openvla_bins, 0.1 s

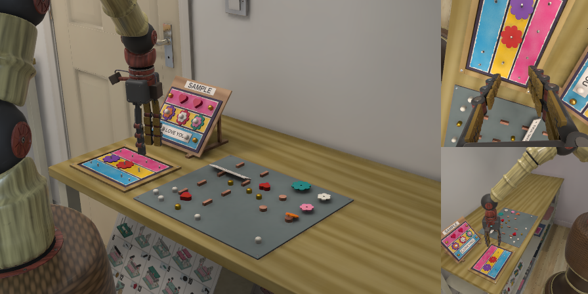R -189 -12 1680, 3 92 40, 37 -38 85, 51. Base. Camera 716, -3 -92 -39

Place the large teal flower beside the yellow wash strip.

146 128 122 128 128 128 99 128 128 128
